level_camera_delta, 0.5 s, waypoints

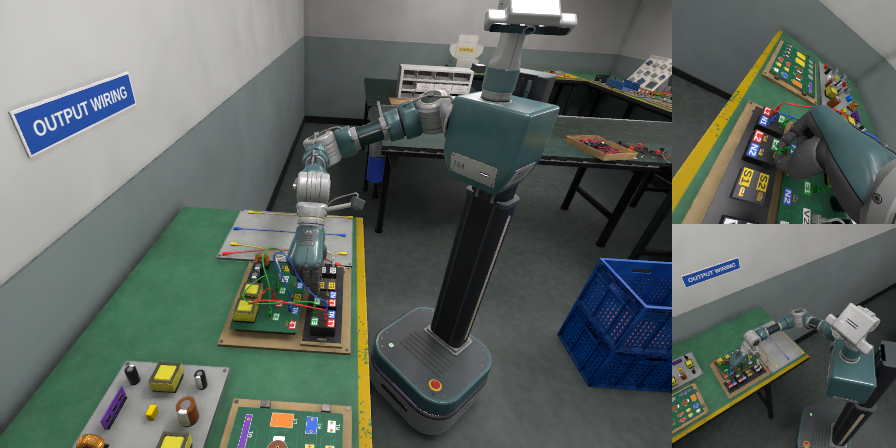R -16 552 597, 10 99 -8, -16 -6 -98, 0, tips 12 36 124, 16 56 126, 6 45 63, -10 43 55, -22 42 51. Base. Camera 1425, 3 54 84, 100 -5 0

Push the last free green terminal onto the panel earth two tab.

R503506501500506500500t504515495i503484494m500500500r500500500l501500500
